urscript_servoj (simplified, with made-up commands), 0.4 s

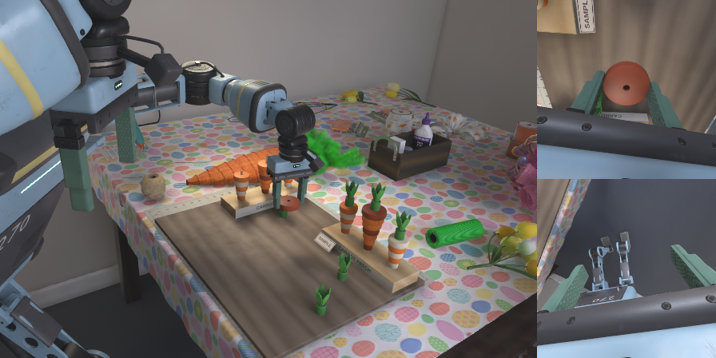R joints 158 43 -81 104 -51 115 -109, 378 -210 454, 0 0 -100, 0 -100 0, 110. L joints 124 52 -99 88 94 -85 -23, 564 341 129, 0 -1 -100, -85 -52 1, 56. Torso joints 376. Base. Camera 610 -663 704, -9 88 -46, 99 12 5
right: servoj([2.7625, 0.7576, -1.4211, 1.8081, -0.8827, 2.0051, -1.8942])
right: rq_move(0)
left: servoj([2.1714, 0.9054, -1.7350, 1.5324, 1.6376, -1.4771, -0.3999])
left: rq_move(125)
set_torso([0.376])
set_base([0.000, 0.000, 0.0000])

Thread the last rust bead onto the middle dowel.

left: servoj([2.2393, 1.0993, -1.7078, 1.5685, 1.6506, -1.5773, -0.5543])
left: rq_move(145)
set_base([0.000, 0.000, 0.0001])
